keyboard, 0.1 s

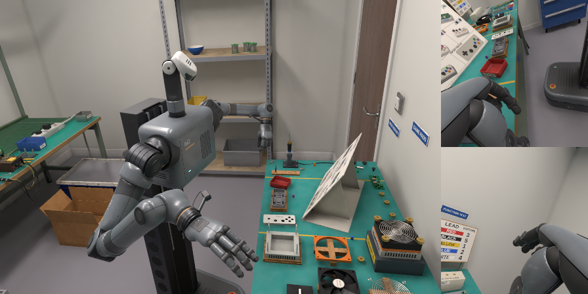R 0 550 539, 58 74 -35, 38 -62 -69, 96, tips 17 -13 122, 29 106 123, 6 107 125, -18 107 121. L 168 814 1639, -26 96 8, -20 -14 97, 21, tips 17 -20 123, 26 -72 125, 6 -44 75, -13 -41 67. Base. Camera 910, -3 44 90, 100 8 0

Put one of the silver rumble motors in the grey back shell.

L> d2 f4 w1 i1 q4
